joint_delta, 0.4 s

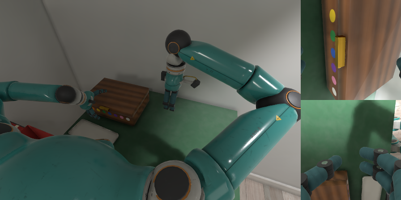R joints 102 69 -50 118 -70 107 84, 394 -180 1073, 0 0 -100, -99 14 0, 24, tips 0 -21 146, 12 20 146, -12 20 147. L joints 70 79 -56 142 -135 77 78, 458 206 923, 62 -8 -78, 78 -10 62, 126, tips 0 75 145, 12 -74 146, -12 -74 147. Torso joints 442. Base. Camera -30 -217 1479, 71 21 -68, 26 -97 -3

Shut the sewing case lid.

R498499499500499499499499t500500500i500500500m500500500 L570540527497665518462500t500501500i500500500m500500500 T501
